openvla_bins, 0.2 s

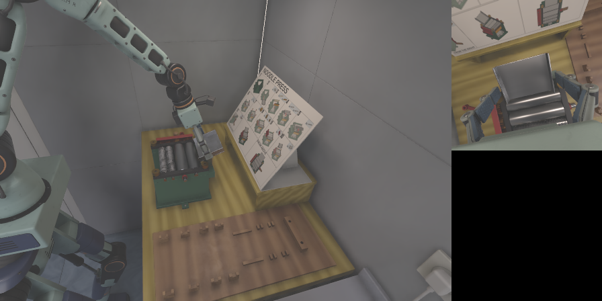R -74 -19 863, 29 69 66, 27 60 -75, 130. Base. Camera 700, 4 -79 -62

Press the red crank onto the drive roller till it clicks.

127 126 126 128 128 128 241 128 128 128
